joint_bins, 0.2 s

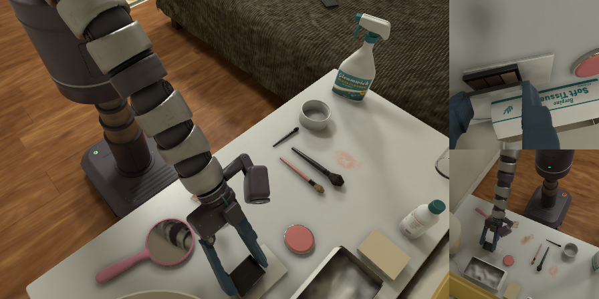R joints 37 29 -22 13 -128 0 137, 839 -60 43, 67 6 -74, -1 100 7, 73. Torso joints 266. Camera 947 -254 745, -44 39 -81, 66 75 0

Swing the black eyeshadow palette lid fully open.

98 126 149 130 122 126 123 143 128
